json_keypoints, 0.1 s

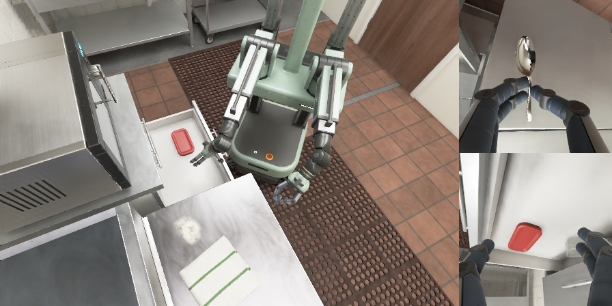R 527 -279 150, -13 -48 -87, 97 -26 0, 118, tips 0 -68 146, 12 67 147, -12 67 147. L 657 144 230, 69 -36 -63, 44 90 -3, 1, tips 0 1 142, 12 -15 148, -12 -18 147. Camera 1086 20 1239, -49 -14 -86, -35 94 5
{"right": {"points": [542.2, -221.5, 254.1, 459.9, -261.5, 150.2, 593.1, -297.3, 150.0], "thumb": [0.0, -68.3, 145.8], "index": [11.5, 66.7, 146.8], "middle": [-11.5, 66.7, 146.8]}, "left": {"points": [575.0, 187.3, 306.2, 661.9, 153.8, 229.8, 652.8, 135.1, 230.5], "thumb": [0.0, 1.4, 142.3], "index": [11.5, -14.8, 147.5], "middle": [-11.5, -18.0, 147.3]}}

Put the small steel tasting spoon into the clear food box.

{"right": {"points": [539.4, -220.2, 217.3, 456.9, -260.1, 113.5, 590.4, -295.9, 113.2], "thumb": [0.0, -68.4, 145.8], "index": [11.5, 66.6, 146.9], "middle": [-11.5, 66.6, 146.9]}, "left": {"points": [574.8, 187.2, 306.1, 661.5, 153.4, 229.7, 652.8, 135.4, 230.4], "thumb": [0.0, -0.3, 140.5], "index": [11.5, -13.2, 146.9], "middle": [-11.5, -15.7, 146.7]}}
